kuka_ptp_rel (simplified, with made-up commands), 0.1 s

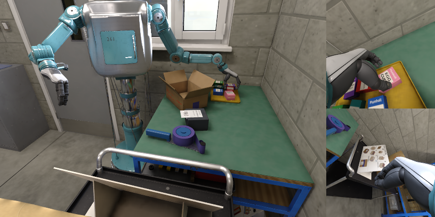R joints 45 36 -41 93 49 -53 -14, 584 -182 1092, 35 -3 -94, 66 71 22, 0, tips 15 41 124, 22 51 125, 5 50 125. L joints -16 21 70 78 27 -52 19, 126 733 906, 25 -3 -97, -12 -99 0, 62, tips 15 -8 124, 21 -86 125, 4 -86 125. Torso joints 473. Base. Camera 1249 176 1409, -87 6 -49, 8 100 -3

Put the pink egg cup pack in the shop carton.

L: PTP_REL {A1 0.30, A2 0.09, A3 -0.33, A4 -2.02, A5 0.35, A6 1.76, A7 -0.80}
L: GRIP(62.4)
